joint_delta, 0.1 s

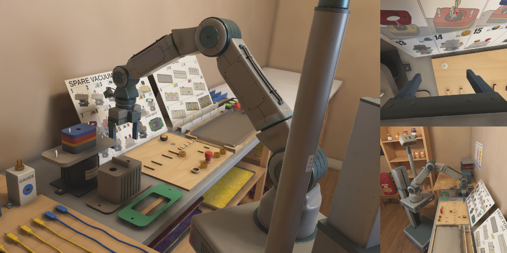R joints -23 40 7 84 -5 56 1, 575 277 80, 0 1 -100, 51 -86 -1, 100. Torso joints 448. Base. Camera -482 594 563, 82 -44 -35, -44 -89 9

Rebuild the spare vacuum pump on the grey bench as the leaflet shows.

R500524497513498462504500 B500500500
